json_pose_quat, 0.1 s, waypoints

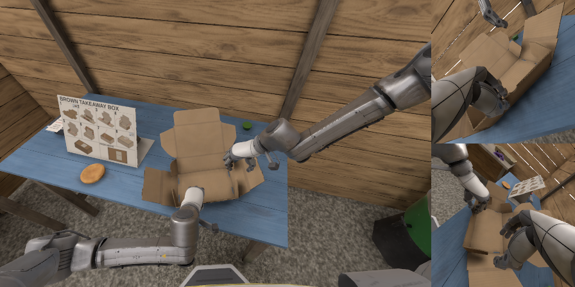R 495 -114 180, 2 -6 -100, 32 95 -5, 53, tips 13 16 134, 25 85 135, 6 85 135, -11 86 131. L 414 51 60, 16 4 -99, -98 13 -16, 0, tips 17 -42 133, 25 -57 134, 6 -54 134, -11 -50 131. Base. Camera 131 -5 765, 65 -3 -76, -5 -100 0
{"right": {"position": [0.495, -0.114, 0.180], "rotation": [0.013, 0.161, 0.986, -0.029], "gripper": 0.053, "thumb": [0.013, 0.016, 0.134], "index": [0.025, 0.085, 0.135], "middle": [0.006, 0.085, 0.135], "ring": [-0.011, 0.086, 0.131]}, "left": {"position": [0.414, 0.051, 0.060], "rotation": [0.073, -0.660, 0.747, -0.040], "gripper": 0.000, "thumb": [0.017, -0.042, 0.133], "index": [0.025, -0.057, 0.134], "middle": [0.006, -0.054, 0.134], "ring": [-0.011, -0.050, 0.131]}, "base": [0.000, 0.000, 0.000]}

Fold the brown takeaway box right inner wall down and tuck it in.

{"right": {"position": [0.556, -0.104, 0.165], "rotation": [-0.053, 0.065, 0.996, -0.016], "gripper": 0.040, "thumb": [0.014, 0.023, 0.134], "index": [0.025, 0.079, 0.135], "middle": [0.006, 0.078, 0.135], "ring": [-0.011, 0.079, 0.131]}, "left": {"position": [0.413, 0.052, 0.054], "rotation": [0.066, -0.659, 0.748, -0.034], "thumb": [0.017, -0.080, 0.113], "index": [0.021, -0.036, 0.123], "middle": [0.005, -0.040, 0.127], "ring": [-0.011, -0.049, 0.130]}, "base": [0.000, -0.001, 0.000]}
